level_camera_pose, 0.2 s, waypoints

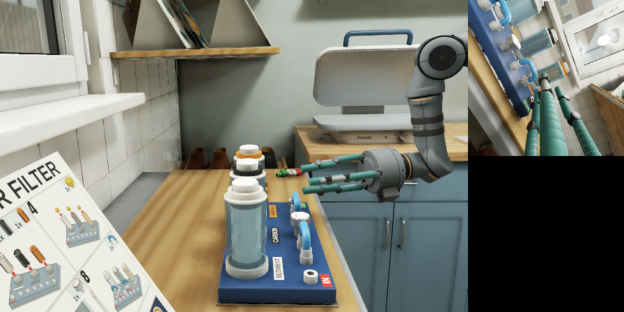R 160 257 798, -98 5 -19, 2 -94 -33, 41. Base. Camera 1207, -1 24 97, 100 3 0
R540564450402505481502406467041 B500500500

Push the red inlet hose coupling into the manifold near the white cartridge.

R542563461410520462504416445041
